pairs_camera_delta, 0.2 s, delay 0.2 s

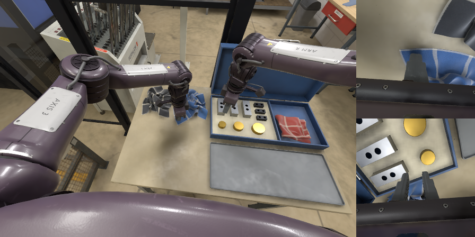R 218 -47 666, 0 56 83, -43 75 -51, 23. L 3 -2 758, 1 56 83, -17 -81 56, 0. Base. Head 7 56. Camera 646, 0 -56 -83

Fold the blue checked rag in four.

R: position x=+0 y=+0 z=+0 | L: position x=+2 y=+9 z=-7 rotation rx=-1.8 ry=+0.4 rz=-0.3 grip=+33 | base forward=+0 left=+0 turn_left=+0.0
